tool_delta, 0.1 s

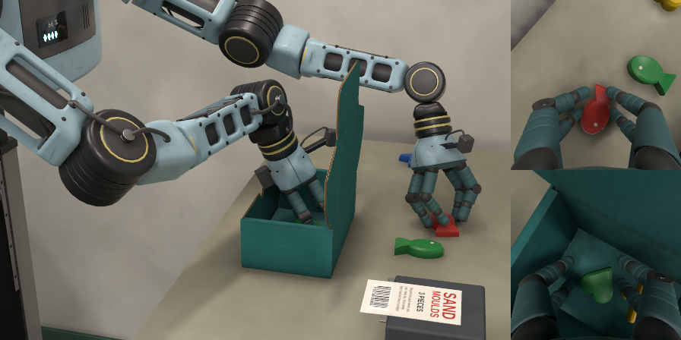R 92 540 1111, 41 90 11, 24 0 -97, 58, tips 19 -37 131, 19 37 131, -19 38 131, -19 -38 131. L 310 544 1113, 16 91 -39, -93 0 -38, 19, tips 19 20 129, 19 -15 128, -19 -27 131, -19 27 131. Base. Camera 1346, 0 38 92, 100 1 0

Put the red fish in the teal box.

R500500500500500500501t500500500m500500500r500500500 L503500493500500500499t500500500i500500500m500512497r500487497 B500500500
